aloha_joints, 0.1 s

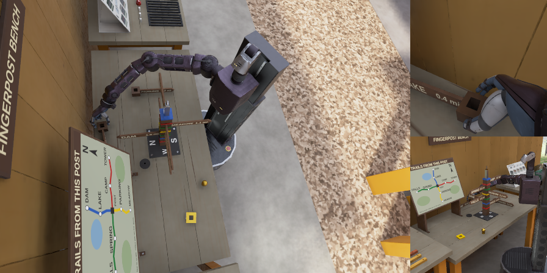R joints 73 52 -100 55 121 -18 17, 646 -343 36, 23 53 -82, 92 -40 0, 56, tips 13 5 104, 20 74 106, 6 74 106, -9 34 56, -18 32 50. Torso joints 540. Base. Camera 741 276 1303, -38 -15 -91, -74 64 20
[1.274, 0.906, -1.740, 0.960, 2.113, -0.314, 0.299, 0.70, 0.013, 0.005, 0.104, 0.020, 0.074, 0.106, 0.006, 0.074, 0.106, -0.009, 0.034, 0.056, -0.018, 0.032, 0.050, 0.540, 0.000, 0.000, 0.000]

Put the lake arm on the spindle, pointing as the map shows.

[1.233, 0.891, -1.699, 0.930, 2.131, -0.314, 0.256, 0.61, 0.013, 0.010, 0.104, 0.020, 0.070, 0.106, 0.006, 0.069, 0.106, -0.009, 0.034, 0.056, -0.018, 0.033, 0.049, 0.540, 0.000, 0.000, 0.000]
